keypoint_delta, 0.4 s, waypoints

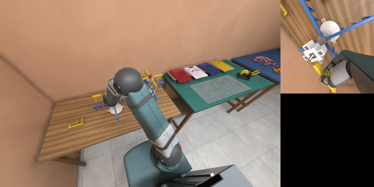R -327 617 543, -66 1 75, -9 99 -9, 3, tips 16 33 124, 16 58 125, 7 45 63. Base. Head -20 48. Camera 881, 0 74 68, 100 0 0

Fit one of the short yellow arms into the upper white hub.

R500506499499505500500496500t502508498i501493498m500500500 B500500500 E501500
